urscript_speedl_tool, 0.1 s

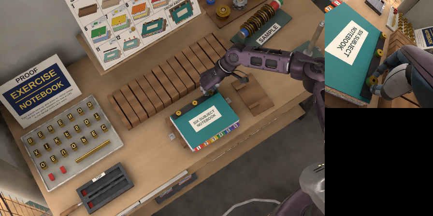R 55 1325 600, -1 100 -1, -92 -2 -39, 4, tips 9 27 104, 16 49 105, 6 38 58, -8 35 52, -18 34 47. Base. Camera 1413, -8 92 38, 100 9 0

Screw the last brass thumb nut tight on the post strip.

speedl(in_tool([0.000, 0.000, 0.000, 0.00, 0.00, 0.00]), a=5)
rq_move(255)
set_thumb([0.000, 0.000, 0.000])
set_index([0.000, 0.000, 0.000])
set_middle([0.000, 0.000, 0.000])
set_ring([0.000, 0.000, 0.000])
set_little([0.000, 0.000, 0.000])
set_base([0.000, 0.000, 0.00])
